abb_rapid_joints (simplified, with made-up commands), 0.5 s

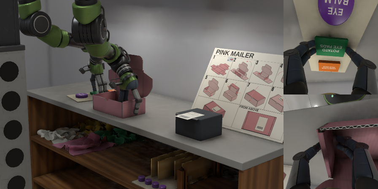R joints -37 8 66 -38 -106 -52, 407 -80 23, 0 -16 -99, 2 99 -16, 28, tips 0 -24 145, 12 21 146, -12 21 146. L joints 3 8 69 -41 -66 -91, 529 304 25, 9 -2 -100, 24 97 0, 75, tips 0 47 146, 12 -46 147, -12 -46 147. Torso joints 827. Base. Camera -735 -1424 476, 65 73 -21, 75 -67 0
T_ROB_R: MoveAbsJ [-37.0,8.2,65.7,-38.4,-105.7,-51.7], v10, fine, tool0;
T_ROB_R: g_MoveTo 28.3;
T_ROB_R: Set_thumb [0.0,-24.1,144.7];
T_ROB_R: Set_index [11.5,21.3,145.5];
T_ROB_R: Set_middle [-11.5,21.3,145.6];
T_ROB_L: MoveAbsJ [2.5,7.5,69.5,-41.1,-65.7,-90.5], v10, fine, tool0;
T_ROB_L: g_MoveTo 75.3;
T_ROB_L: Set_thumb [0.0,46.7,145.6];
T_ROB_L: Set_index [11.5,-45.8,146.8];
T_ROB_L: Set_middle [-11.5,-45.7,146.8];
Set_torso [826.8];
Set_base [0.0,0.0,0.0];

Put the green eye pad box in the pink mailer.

T_ROB_R: MoveAbsJ [-27.9,-1.1,88.9,-29.1,-102.9,-64.4], v200, fine, tool0;
T_ROB_R: g_MoveTo 38.9;
T_ROB_R: Set_thumb [0.0,-28.9,145.7];
T_ROB_R: Set_index [11.5,27.5,146.8];
T_ROB_R: Set_middle [-11.5,27.5,146.8];
T_ROB_L: MoveAbsJ [2.4,5.3,78.1,-39.5,-71.0,-94.7], v80, fine, tool0;
T_ROB_L: g_MoveTo 59.6;
T_ROB_L: Set_thumb [0.0,36.1,144.8];
T_ROB_L: Set_index [11.5,-34.8,145.8];
T_ROB_L: Set_middle [-11.5,-34.7,145.8];
